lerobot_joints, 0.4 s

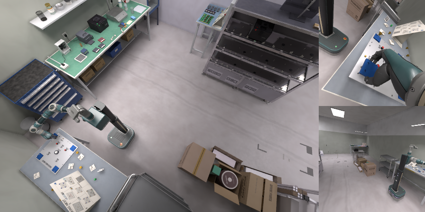R joints 80 73 -93 65 129 -85 -105, 466 -454 935, 0 0 -100, 0 100 0, 53, tips 15 13 124, 23 81 125, 6 81 125, -10 43 56, -22 42 51. Torso joints 723. Base. Camera 88 843 2585, -36 -21 -91, -51 86 1
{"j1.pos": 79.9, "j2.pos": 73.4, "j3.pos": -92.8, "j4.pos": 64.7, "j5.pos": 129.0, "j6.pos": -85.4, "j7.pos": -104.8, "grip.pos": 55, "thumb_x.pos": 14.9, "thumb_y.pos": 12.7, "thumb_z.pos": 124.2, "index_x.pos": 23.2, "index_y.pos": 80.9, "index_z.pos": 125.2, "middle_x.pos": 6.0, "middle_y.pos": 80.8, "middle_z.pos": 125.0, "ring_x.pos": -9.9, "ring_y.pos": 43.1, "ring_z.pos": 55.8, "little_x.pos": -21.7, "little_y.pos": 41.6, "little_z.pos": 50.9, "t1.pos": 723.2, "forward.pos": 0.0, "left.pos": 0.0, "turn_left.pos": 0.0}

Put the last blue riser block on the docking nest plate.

{"j1.pos": 77.7, "j2.pos": 72.7, "j3.pos": -92.8, "j4.pos": 63.8, "j5.pos": 129.4, "j6.pos": -83.7, "j7.pos": -106.3, "grip.pos": 40, "thumb_x.pos": 15.7, "thumb_y.pos": 26.9, "thumb_z.pos": 122.5, "index_x.pos": 23.5, "index_y.pos": 73.3, "index_z.pos": 125.0, "middle_x.pos": 6.1, "middle_y.pos": 73.5, "middle_z.pos": 123.6, "ring_x.pos": -10.0, "ring_y.pos": 43.3, "ring_z.pos": 55.6, "little_x.pos": -21.4, "little_y.pos": 41.6, "little_z.pos": 50.9, "t1.pos": 723.2, "forward.pos": 0.2, "left.pos": 0.1, "turn_left.pos": 0.0}
